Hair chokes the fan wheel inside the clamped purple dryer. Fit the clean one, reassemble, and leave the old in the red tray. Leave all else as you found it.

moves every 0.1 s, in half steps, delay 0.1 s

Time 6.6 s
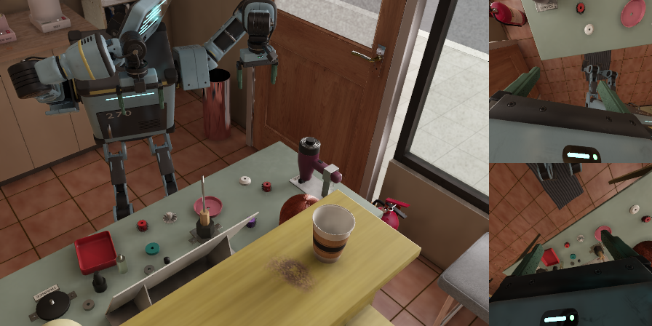C540 R419697547500600499596500530110e346660528 L511693586500600500405500470110e509654661

hold
B500501501
B501504503
B503509507
B505514511
B506518514
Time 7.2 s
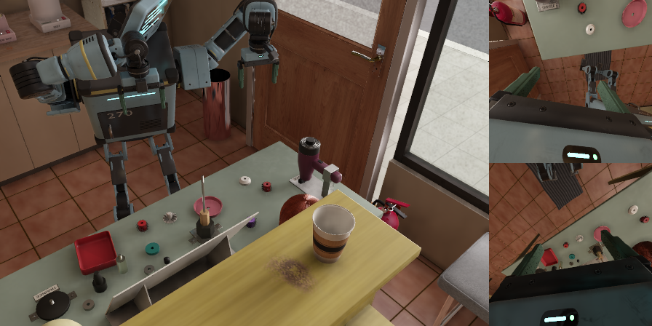C540 R421697547501600499595500531110e349660528 L513693587500600500405500469110e511654662

B506522517
B507525520
B508528523
B509531525
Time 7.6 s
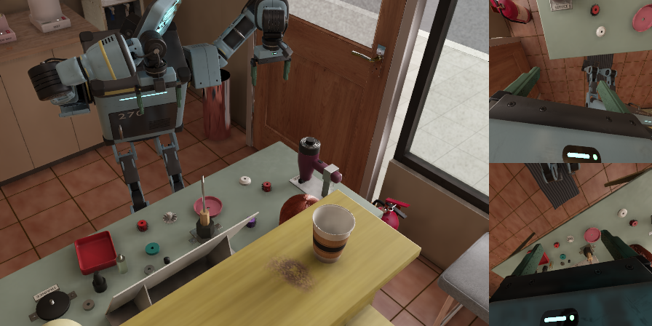C540 R435697549501600499594500535110e364660526 L525693593500600500407500464110e518654669

B510534527
B511536528
B511537529
B511538530
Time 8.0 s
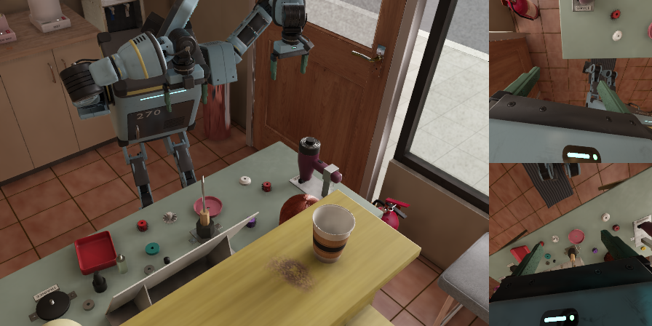C540 R456697554501600499590500543110e387660525 L542693605500600500410500457110e530654680

B511539531
B511538531
B511537530
B510536528
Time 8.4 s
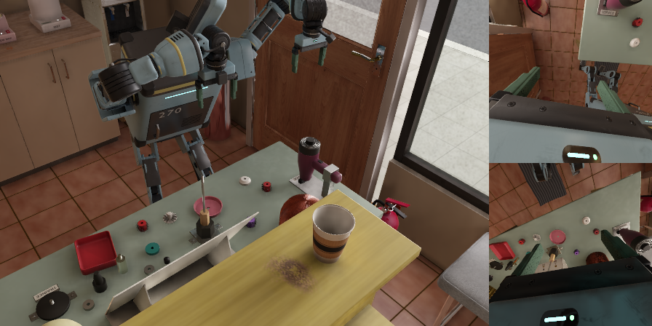C540 R481697561500600499586500551110e414660527 L562693621500600500414500448110e542654694

B510534527
B509532525
B508529523
B508526521
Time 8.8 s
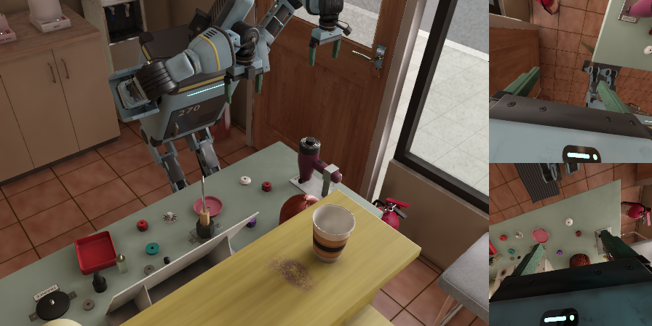C540 R502697570500600499582500558110e438660530 L578693636500600500419500442110e552654707

B507522518
B506518515
B504514511
B503510508
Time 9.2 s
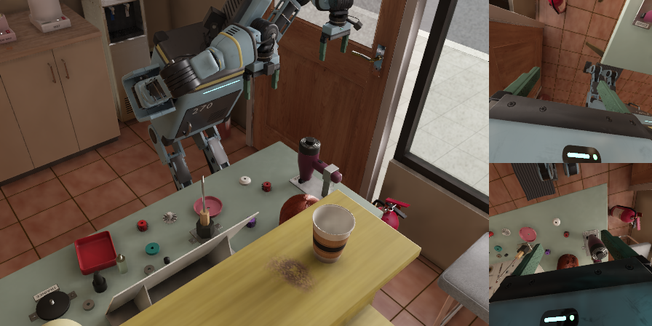C540 R515697577500600499578500562110e454660534 L588693647500600500422500437110e558654716

B502506504
hold
hold
hold
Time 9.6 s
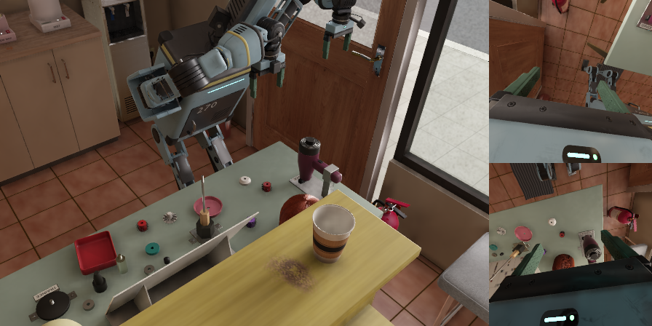C540 R519697579501600499577500563110e459660535 L590693650500600500423500436110e560654719

hold
hold
hold
hold
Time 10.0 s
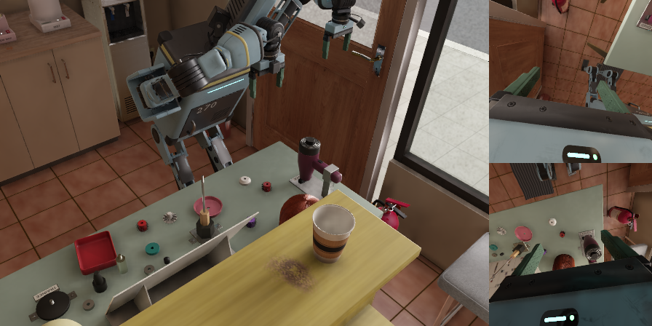C540 R519697579501600500577500563110e459660535 L590693650500600500423500436110e560654719

R516508488500500500460
R536516478500500500460
R559524466500500500460
R572530457500500500472
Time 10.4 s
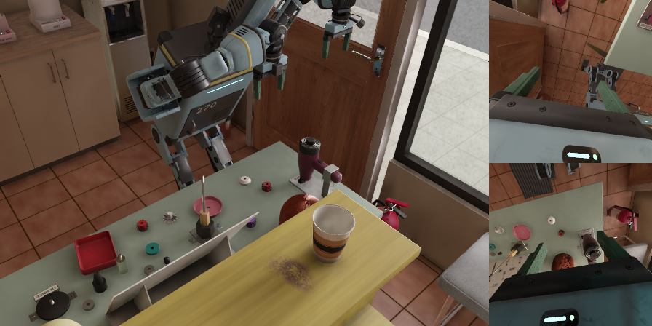C540 R523699577501600500577500563088e461662535 L590693650500600500423500436110e560654719

R577534453
R580534451e544526520
R580538449e545526524
R577540453e548532527
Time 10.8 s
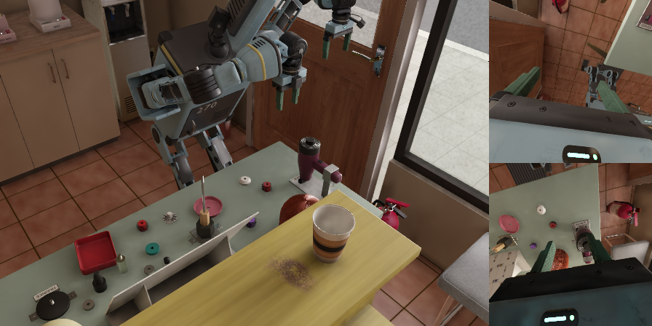C540 R539706567500600500577500563060e470668538 L590693650500600500423500436110e560654719

R569548458e544536526
R557552465e537534522
R539552476
R523548486
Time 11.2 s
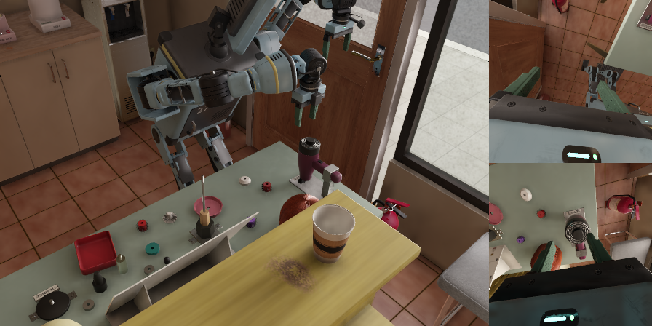C540 R553716558500600500577500563060e479675543 L590693650500600500423500436110e560654719

R512538493
R505526497
R502514501500500500500
hold
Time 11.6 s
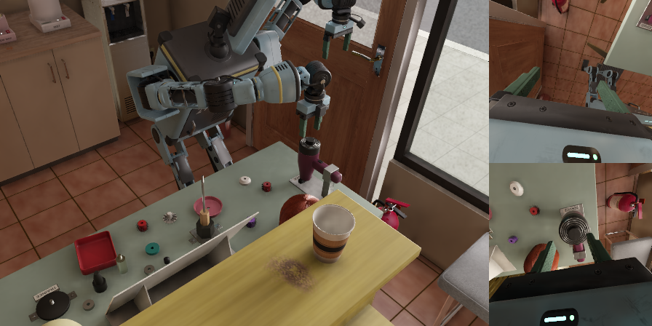C540 R557724556500600500577500564060e482680543 L590693650500600500423500436110e560654719

hold
hold
hold
R501500498500522500489
R502500501500548500500
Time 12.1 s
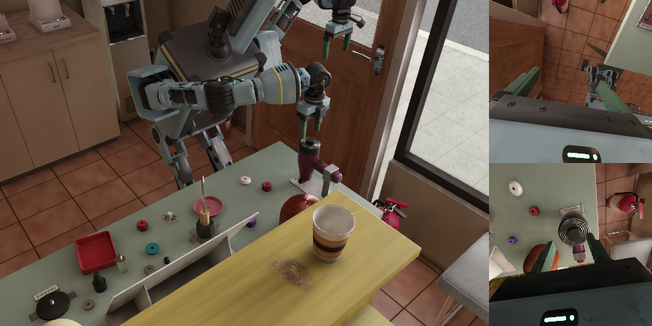C540 R557725556500600500578500562059e482680543 L590693650500600500423500436110e560654719

R504500501500570500500e500490506
R504500501500582500500
R504500501500588500500
R502502501500590500500
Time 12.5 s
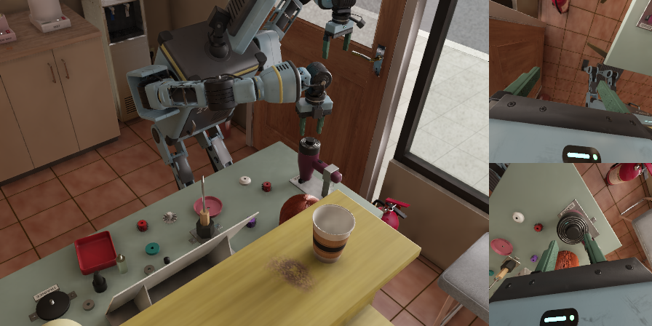C540 R557725556500600500599500513049e482679544 L590693650500600500423500436110e560654719

R502502501500590500500e500488506
R504500501500588500500
R504500501500576500500
R504504501500560500500
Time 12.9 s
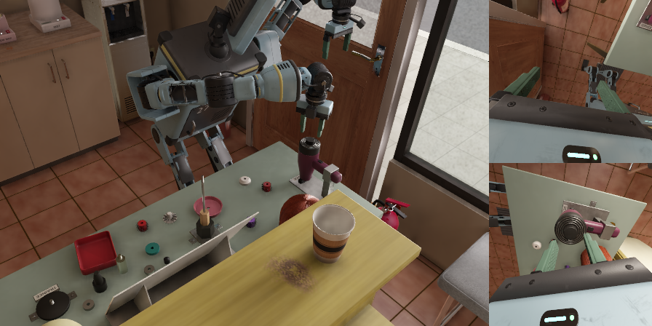C540 R558725556500600500587500450049e482677546 L590693650500600500423500436110e560654719

R504516501500544500500
R503528503500534500500
R504534501500530500500
R502534501500530500500
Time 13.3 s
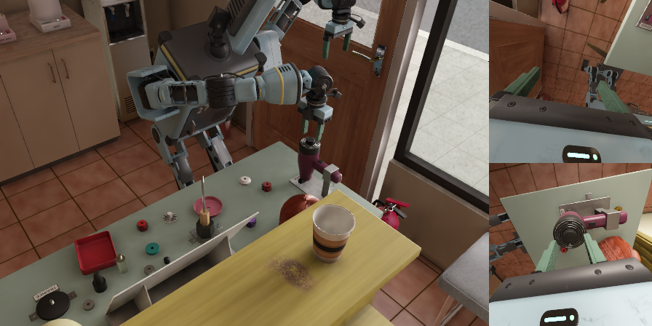C540 R559729557500600500566500425049e483678546 L590693650500600500423500436110e560654719

R500530500500530500500e502502499
R500526500500528500500
R500518500500522500500
R500514500500514500500
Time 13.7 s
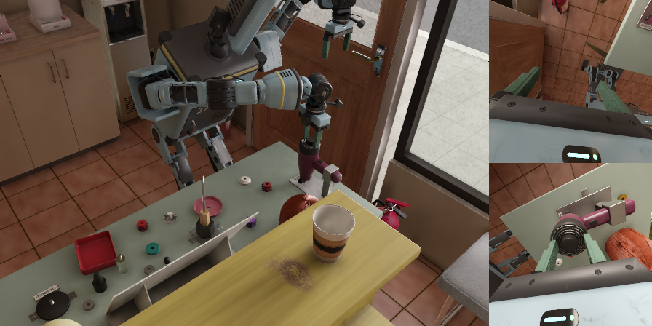C540 R559735557500600500549500413049e483680545 L590693650500600500423500436110e560654719

R501512498500508500500
hold
hold
R498502499499506502491
